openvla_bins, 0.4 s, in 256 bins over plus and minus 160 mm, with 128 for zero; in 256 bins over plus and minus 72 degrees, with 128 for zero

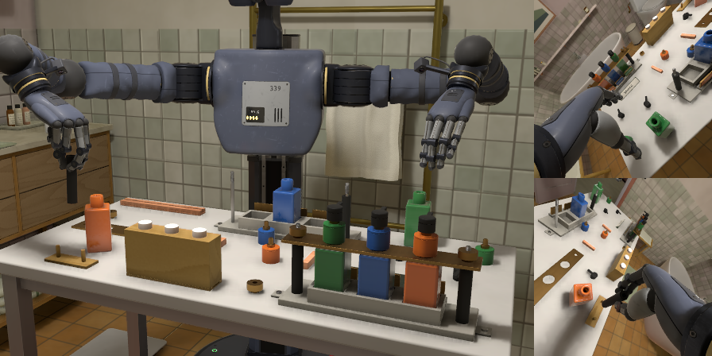R -365 -28 1113, -1 97 24, 92 10 -38, 9, tips 14 33 124, 25 58 125, 6 55 125, -9 41 57, -21 40 52. L 335 -41 1169, 0 97 24, 61 -19 77, 96, tips 15 12 123, 21 -106 124, 4 -106 125, -13 -107 122, -28 -104 102. Base. Camera 1277, 0 -97 -24

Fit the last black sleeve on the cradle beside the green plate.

185 92 158 128 128 128 0 128 128 128 128 128 128 128 128 128 127 128 128 128 129 127 128 128 128 128 128 128 255 128 128 128 128 128 128 128 128 128 128 128 128 128 128 128 128 128 128
